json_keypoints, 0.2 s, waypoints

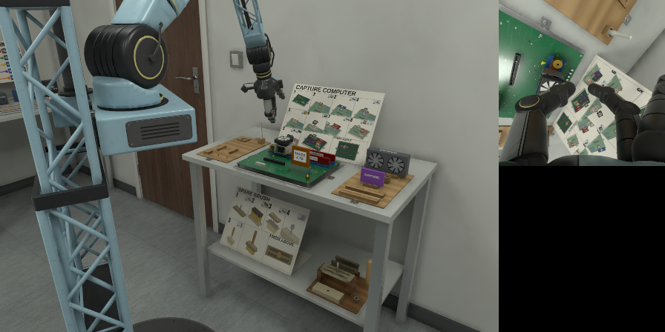R 662 448 172, 30 17 -94, 54 78 31, 21, tips 0 -23 175, 30 123 159, 0 21 178, -30 123 159. Base. Camera -48 -911 570, 37 85 -38, 91 -41 -2
{"arm": {"points": [625.2, 427.9, 284.2, 650.7, 432.1, 165.2, 672.7, 463.6, 177.9], "thumb": [0.0, -23.0, 175.3], "index": [30.3, 122.7, 158.9], "middle": [0.0, 20.8, 178.1], "ring": [-30.3, 123.0, 158.6]}, "base": [0.0, 0.0, 0.000]}

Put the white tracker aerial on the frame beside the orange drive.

{"arm": {"points": [641.7, 477.3, 283.4, 659.9, 473.9, 163.0, 671.4, 513.2, 170.9], "thumb": [0.0, -23.6, 175.6], "index": [30.3, 124.9, 156.5], "middle": [0.0, 21.7, 178.6], "ring": [-30.3, 124.9, 156.4]}}
